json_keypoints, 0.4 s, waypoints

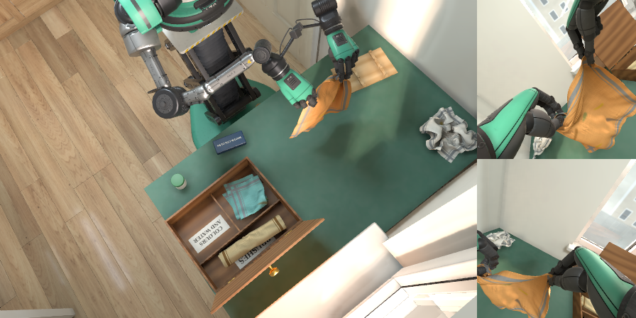R 542 56 1112, 22 24 -95, 97 2 23, 0, tips 16 41 126, 25 49 125, 8 49 127, -10 43 56, -22 42 51. L 517 207 1063, 42 -10 -90, -87 22 -43, 0, tips 20 -45 122, 24 -59 125, 6 -54 124, -10 -43 56, -22 -42 51. Base. Camera 951 -352 2203, -34 11 -93, 59 80 -12
{"right": {"points": [515.6, 27.9, 1225.5, 532.5, 56.3, 1109.7, 551.9, 56.7, 1114.4], "thumb": [15.8, 40.9, 126.1], "index": [24.7, 49.4, 125.5], "middle": [7.8, 49.5, 126.5], "ring": [-10.0, 43.2, 55.8], "little": [-21.7, 41.7, 50.8]}, "left": {"points": [466.3, 219.3, 1171.3, 507.8, 209.2, 1058.7, 525.3, 204.7, 1067.4], "thumb": [20.3, -45.1, 122.2], "index": [24.3, -59.1, 125.4], "middle": [6.1, -53.8, 123.7], "ring": [-10.1, -42.7, 55.8], "little": [-22.0, -42.0, 50.8]}, "base": [0.0, 0.0, 0.000]}

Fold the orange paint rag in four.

{"right": {"points": [496.9, 56.7, 1247.1, 531.3, 67.3, 1132.2, 550.3, 65.8, 1139.6], "thumb": [17.5, 67.7, 116.0], "index": [20.2, 37.6, 120.5], "middle": [4.7, 37.1, 119.5], "ring": [-10.2, 43.5, 55.6], "little": [-21.3, 41.7, 50.8]}, "left": {"points": [446.9, 206.0, 1141.9, 489.7, 194.0, 1030.0, 506.8, 188.7, 1038.9], "thumb": [16.9, -51.8, 119.5], "index": [22.8, -51.4, 122.8], "middle": [5.7, -51.0, 121.8], "ring": [-10.6, -42.2, 56.1], "little": [-21.4, -41.3, 51.1]}, "base": [0.1, 0.0, 0.000]}
